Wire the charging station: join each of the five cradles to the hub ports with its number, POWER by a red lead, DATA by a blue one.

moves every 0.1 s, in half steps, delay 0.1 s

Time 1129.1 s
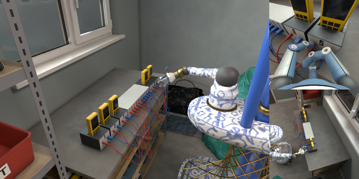C528 R543673602408539495516548586016t500491642i482490595m482502648e655636546

hold
R492502507
R491502505
R493500504
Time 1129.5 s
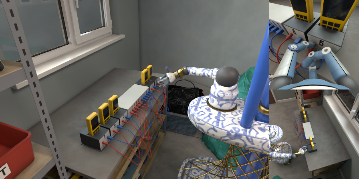C528 R543673602408539495516548586016t500491642i482490595m482502648e655636546

R491500502
hold
R493502504501500502500
hold
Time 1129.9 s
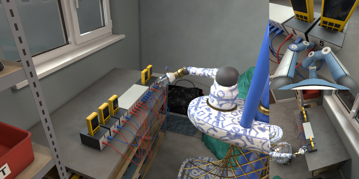C528 R543673601408539495516548586016t500492642i482490595m482503648e655636546

hold
hold
hold
R493500504
hold
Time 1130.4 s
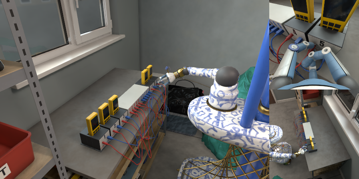C528 R543673601408539495515548586016t500492641i482490595m482502648e655636546

R493500504
R495500504
Rt500496500m517491490
Rt500492500m513490491
